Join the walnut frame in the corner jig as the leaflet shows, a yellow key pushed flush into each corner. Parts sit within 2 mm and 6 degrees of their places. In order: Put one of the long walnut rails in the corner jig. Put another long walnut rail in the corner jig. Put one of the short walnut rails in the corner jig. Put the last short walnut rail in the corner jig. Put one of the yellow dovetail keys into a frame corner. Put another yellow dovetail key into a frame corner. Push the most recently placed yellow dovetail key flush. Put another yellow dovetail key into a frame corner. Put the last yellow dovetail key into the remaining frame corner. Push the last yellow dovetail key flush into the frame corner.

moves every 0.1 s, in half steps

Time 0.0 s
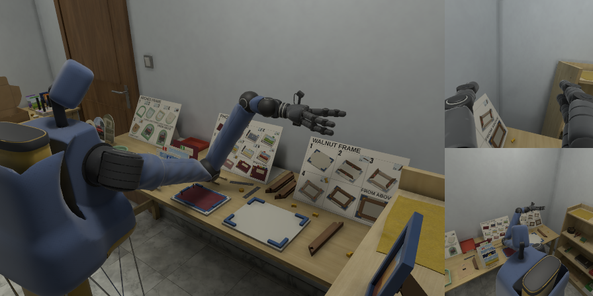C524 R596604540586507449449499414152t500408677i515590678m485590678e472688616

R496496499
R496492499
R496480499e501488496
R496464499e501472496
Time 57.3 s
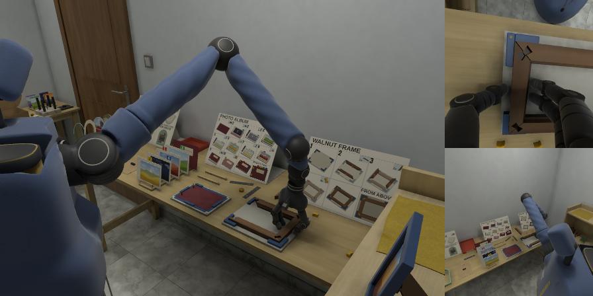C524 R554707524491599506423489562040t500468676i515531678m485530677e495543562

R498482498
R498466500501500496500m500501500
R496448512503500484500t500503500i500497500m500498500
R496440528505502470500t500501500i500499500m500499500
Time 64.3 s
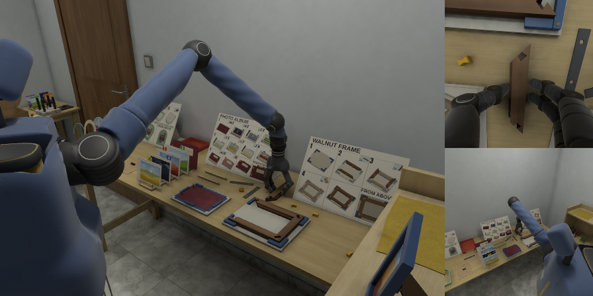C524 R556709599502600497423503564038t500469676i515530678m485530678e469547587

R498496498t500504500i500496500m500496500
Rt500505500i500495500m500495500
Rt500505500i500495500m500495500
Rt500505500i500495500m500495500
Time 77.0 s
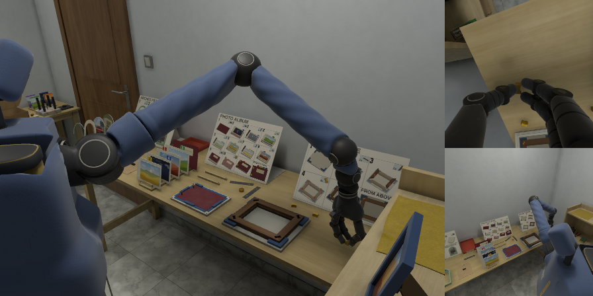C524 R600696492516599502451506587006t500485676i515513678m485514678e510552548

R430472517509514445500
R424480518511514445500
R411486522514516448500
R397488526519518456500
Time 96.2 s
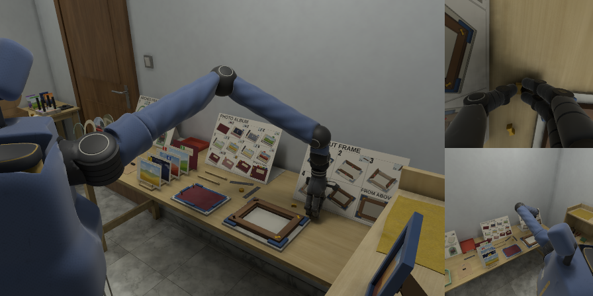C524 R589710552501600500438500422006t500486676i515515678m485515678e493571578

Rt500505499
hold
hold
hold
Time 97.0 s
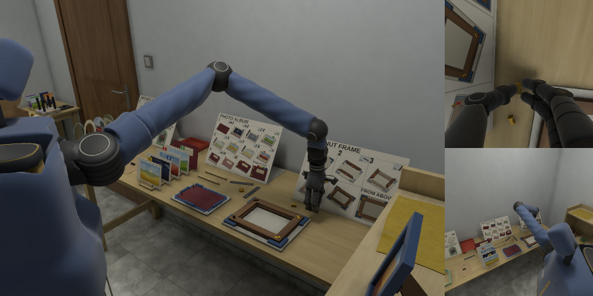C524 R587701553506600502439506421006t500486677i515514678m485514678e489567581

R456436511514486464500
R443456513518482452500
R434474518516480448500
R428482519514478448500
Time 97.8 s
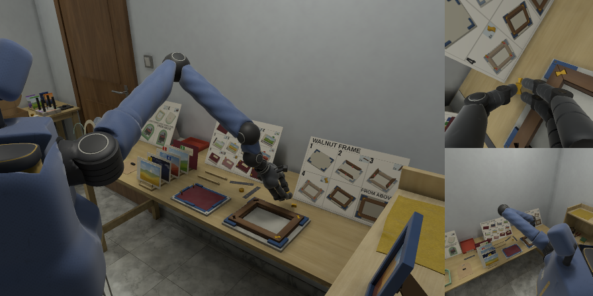C524 R558691563555578529485544411006t500486677i515514678m485514678e446561605

R401504539477468517500
R415508535468470533500
R432510530465474543500
R443512525466478545500e496490497
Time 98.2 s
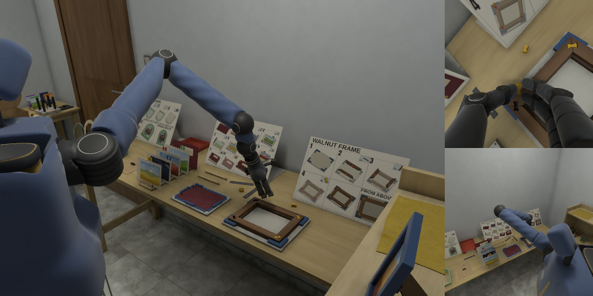C524 R537694571530593519500520402006t500486677i515514678m485514678e434558607

R454516521469480542500e513498496
R463516516474484536500
R471518514477488531500
R478518509482492525500
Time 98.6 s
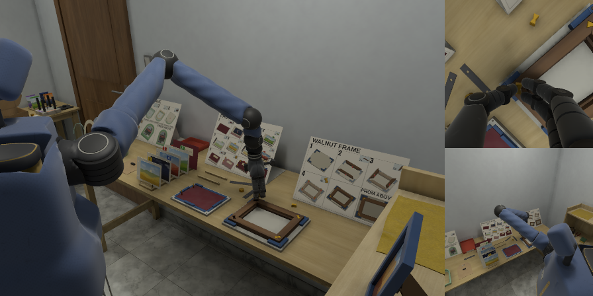C524 R529698575505600504508503400006t500486677i515514678m485514678e435558607

R487516504489494517500
R494514501494498509500
R496508499
hold
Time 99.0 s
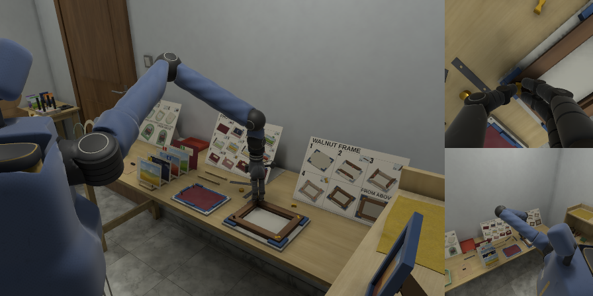C524 R528701575499600500509500400006t500486677i515514678m485514678e437561608

hold
R500498498502498498500
R500500498504498499500
hold
R498500498
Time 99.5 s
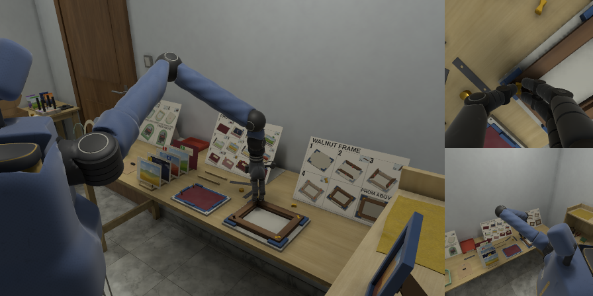C524 R528702575500600501510501401006t500486677i515514678m485514678e438561607

R498500498
R498500498t500504498i500497499m500497499
Rt500501500i500499500m500499500
R498498498t500499500i500501500m500501500
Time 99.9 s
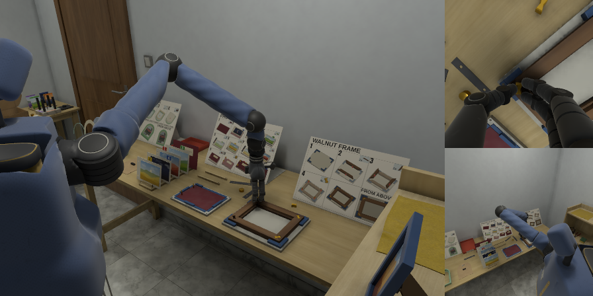C524 R528702575500600501510501401006t500486677i515515678m485515678e438561607

Rt500498500i500502500m500502500
Rt500497500i500504500m500504500
Rt500497500i500503500
hold
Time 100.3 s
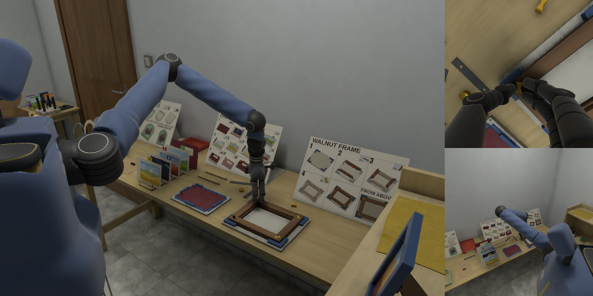C524 R528702575500600501510501401012t500483677i515517678m485517678e438561607

Rt500498500i500502500m500502500
hold
Rm500502500
Rt500499500
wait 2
R500498498t500501500
Rt500505500i500496500m500497500
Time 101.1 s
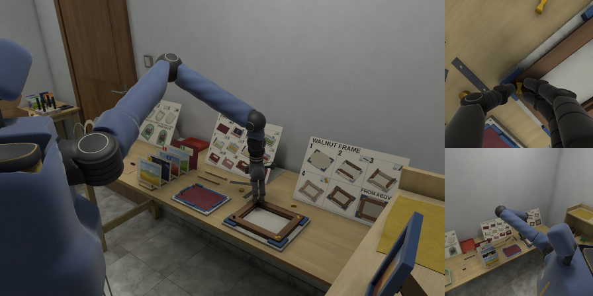C524 R528703575500600501510501401015t500482677i515519678m485519678e439561607

Ri500495500m500495500
R500498498t500506500i500495500
Rt500506500i500495500m500495500
Rt500506500i500495500m500499500
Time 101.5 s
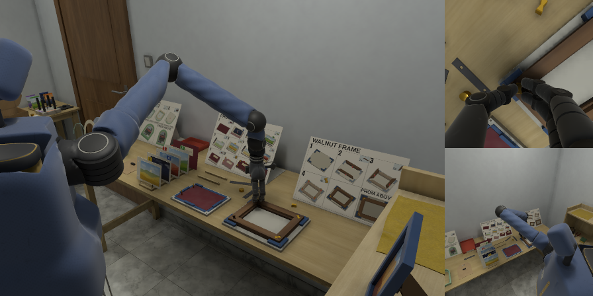C524 R528702575500600502510502401004t500488677i515513678m485515678e439561607

R499498496t500500499i500495500
Rt500502499i500499500m500498500
Rt500505498i500498499m500495499
Rt500507498m500496499
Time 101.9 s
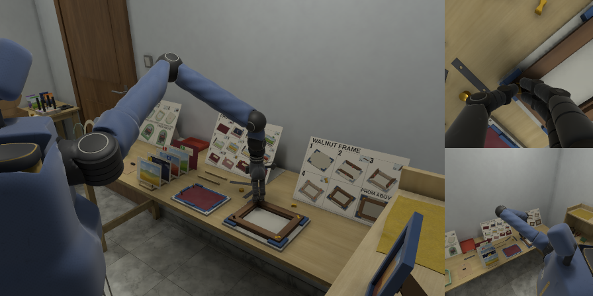C524 R528702575500600501510501401002t500488677i515510678m485515679e439561607

Ri500498499
Rm500496498
R498498498
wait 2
R496498497
R494498499
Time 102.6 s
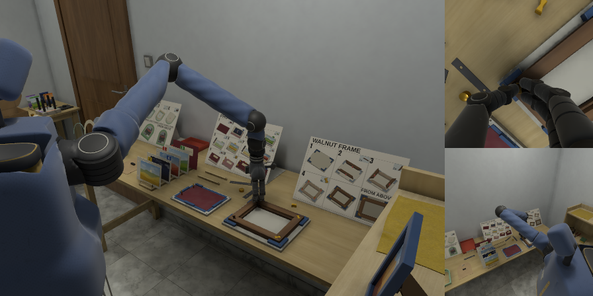C524 R528702575500600501510501401001t500489677i515510678m485515678e439561607

R494498499
R494498499
Ri500498499
Rm500499500
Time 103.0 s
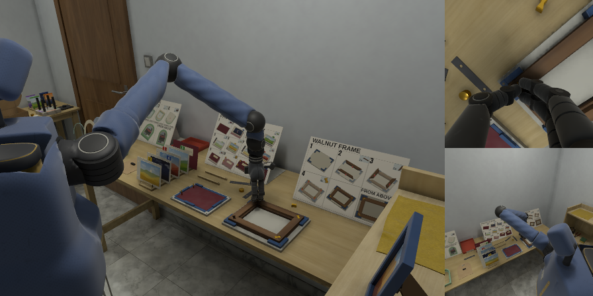C524 R527703575500600501510501401000t500494675i515509678m485511677e438562608

Rt500498500i500501500m500501501
Rt500492501i500505501m500504501
Rt500488501i500508501m500506501
hold
Ri500506500
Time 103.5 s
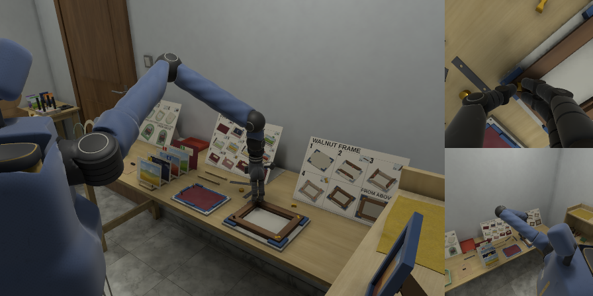C524 R527703575500600501510501401010t500483676i515515678m485516678e438561608

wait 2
Ri500500501m500502500
Ri500499500
hold
R499496496t500497500i500502500m500503500
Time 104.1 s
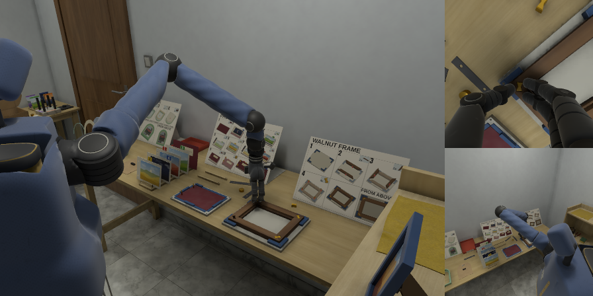C524 R527703575500600501510501401014t500481676i515517678m485518678e438561608

R500494486i500503500
R504492476
R505494470i500501500
R502498472
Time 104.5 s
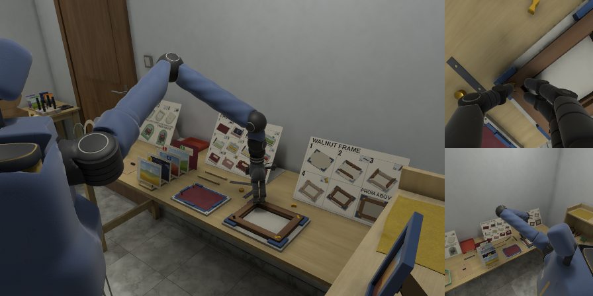C524 R528702571500600502510502401019t500479676i515520678m485520678e440561607

R501502482
R499504494
R498504500
hold
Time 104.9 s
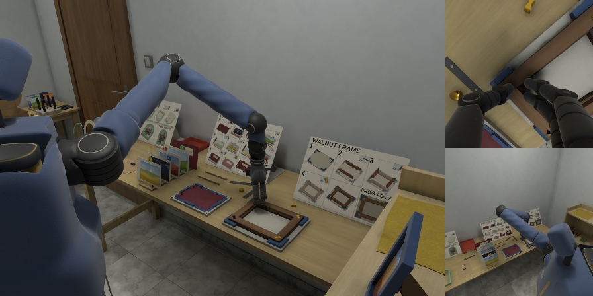C524 R528703570500600501510501401019t500479676i515520678m485520678e441562607

hold
R498486498
R500470498503500496500
R514456498513506484500
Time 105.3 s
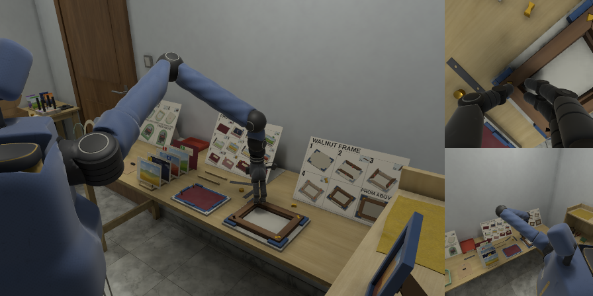C524 R529699570503600503510503401019t500479676i515520678m485520678e439561607

R533452497523510469500e485474496
R549460496529516460500e490484496
R565472496529520458500
R587486498525524470500
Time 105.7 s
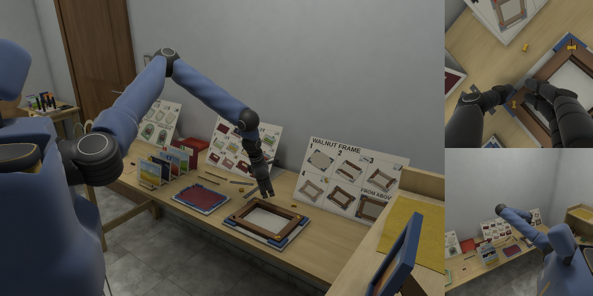C524 R542692570530593520500521402019t500479676i515520678m485520678e437556606

R603496500516528486500e559518487
R605504503500528512500
R590508504487524532500
R570512503482520540500
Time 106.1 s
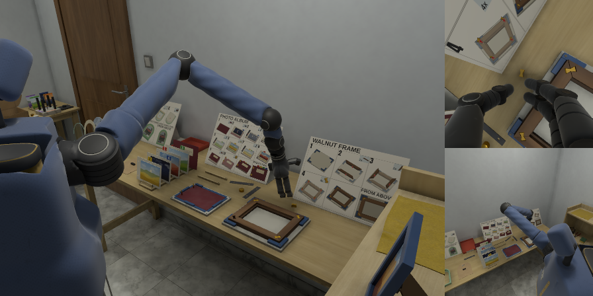C524 R562694571521597512479517404019t500479676i515520678m485520678e453558601

R552516502482514536500
R536520500483510528500
R524522500488506522500
R512520500494504513500
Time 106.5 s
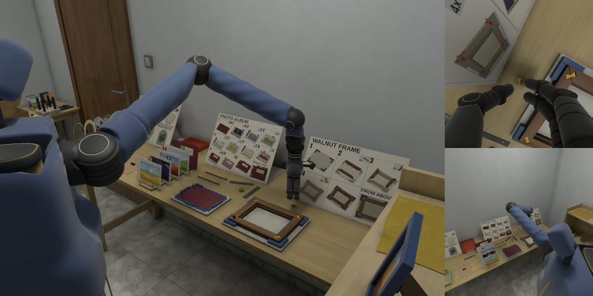C524 R569699571503600501471502404019t500479676i515520678m485520678e470562593

R507516497497502506500
R500506498
R498500498
hold
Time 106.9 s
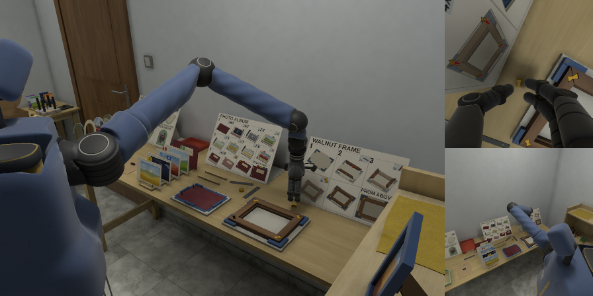C524 R570701571500600499470500405019t500479676i515520678m485520678e473564592

hold
R498512498
R496526497
R496532497
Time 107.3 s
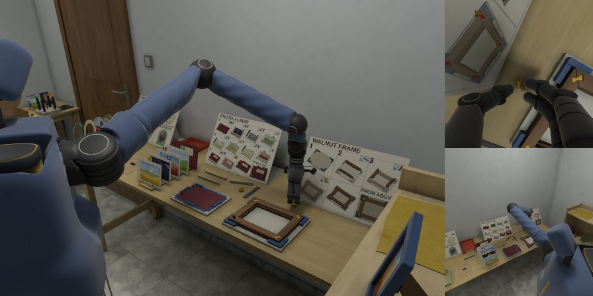C524 R570705571500600500470500405019t500479676i515520678m485520678e473566592

R498530498
R498522498502500498500
R496514497
hold
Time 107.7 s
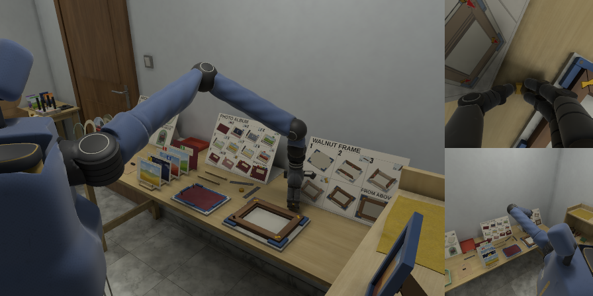C524 R569710571500600500470501405019t500479676i515520678m485520678e474569593

R498498498500500500500
hold
hold
Ri500499500
R498496500t500503499i500497499m500498499
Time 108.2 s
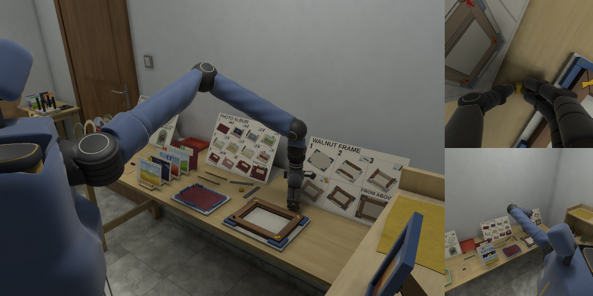C524 R570710571500600500470500405019t500479676i515520678m485520678e475570593

R498496500498500500500t500504500i500495500m500496500
hold
R498496498500500500500t500503501i500496501m500497501
Rt500504500i500495500m500496500
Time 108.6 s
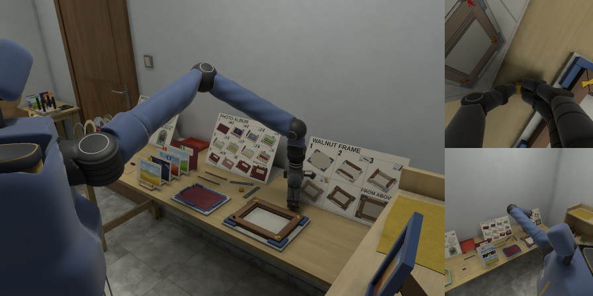C524 R569710571500600499470500405010t500483676i515515678m485517678e474570593

Rt500504500i500495500m500495500
Rt500499500i500499500m500495500
Rt500502499i500498499m500499499
Rt500505498i500496498m500498499
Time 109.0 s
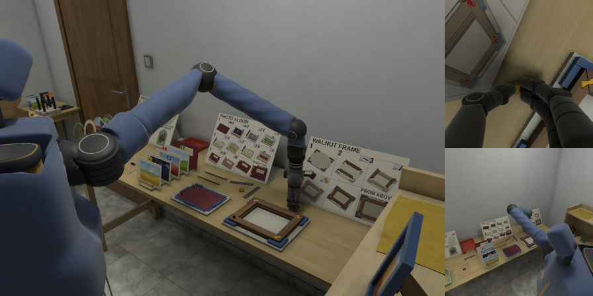C524 R569710571500600500470500405008t500483677i515513678m485514678e474570593

Rm500499499
Rm500498499
hold
hold
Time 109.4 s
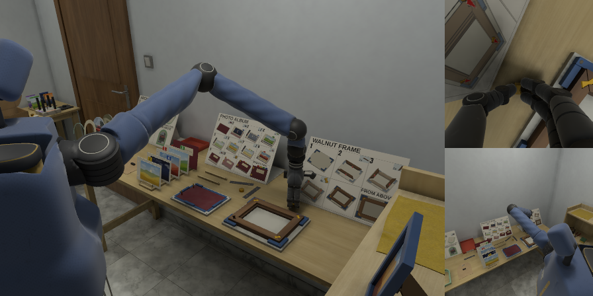C524 R569710571500600500470500405007t500484676i515513678m485514678e474570593

R498480498
R496460497502502498500e501476492
R479436491508510489500
R458424483513518480500
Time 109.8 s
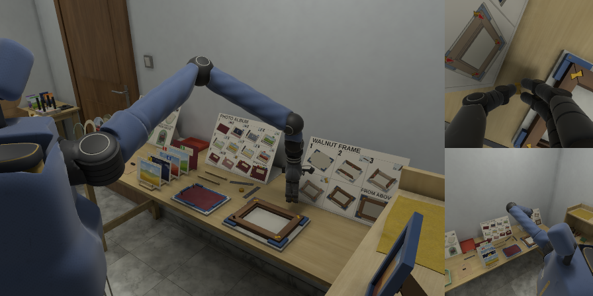C524 R567701571506600503466505406007t500484676i515513678m485514678e470563593

R435434473521528471500
R420458467528536466500
R411478459529542468500
R403486458532546475500
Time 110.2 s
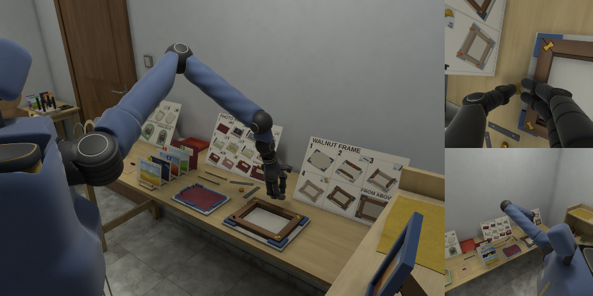C524 R553693565528594516449529419007t500484676i515513678m485514678e451551599

R392490454533550485500
R386492451529552498500e460466500
R386496453522552514500e471464493
R390502456514552527500e477468490
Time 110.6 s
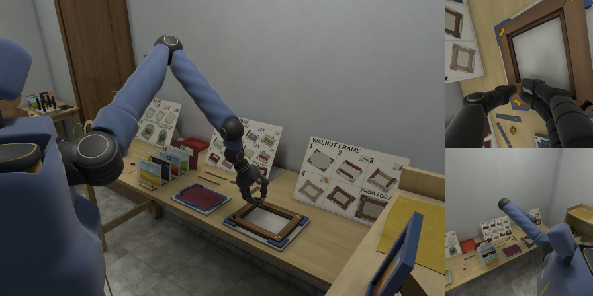C524 R530692556539589523425545452007t500484676i515513678m485514678e441543599

R399508460502548539500
R411510463493544543500
R428514470487538543500
R439516476485532540500
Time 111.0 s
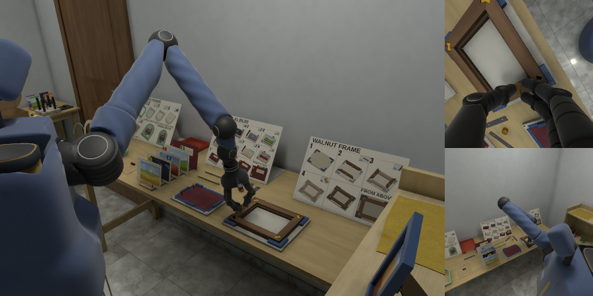C524 R508695547516598509403518483007t500484676i515513678m485514678e437538598

R454520481484526534500
R466522484486520526500e520514501
R477522490489512518500e522516501
R489516494e520518503
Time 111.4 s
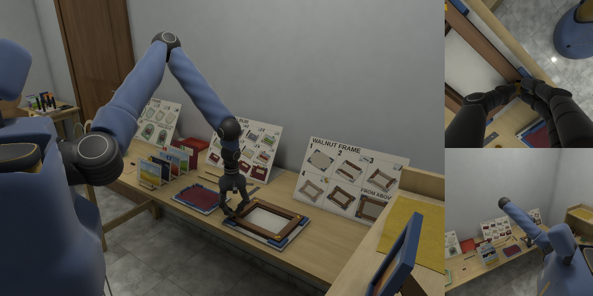C524 R502700545501600500400501495007t500484676i515513678m485514678e439540598

R494508497499502504500
R496502497
R498498498500500502500
hold
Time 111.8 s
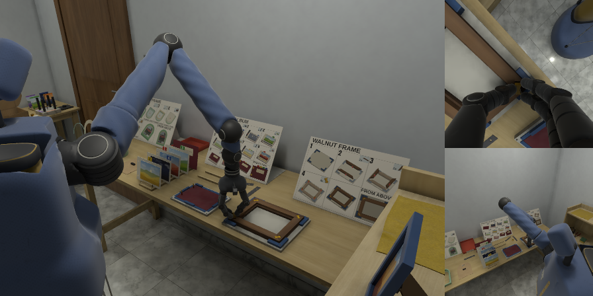C524 R501701544499600500400499496007t500484676i515513678m485514678e441541598

hold
hold
R500498498498500498500
R501500496499500496500
R498500498499500496500
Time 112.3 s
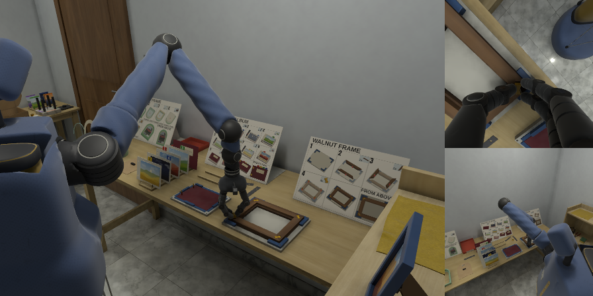C524 R501702544500600499400500496007t500484676i515513678m485514678e440542599

R498500498
hold
hold
hold
R499498496
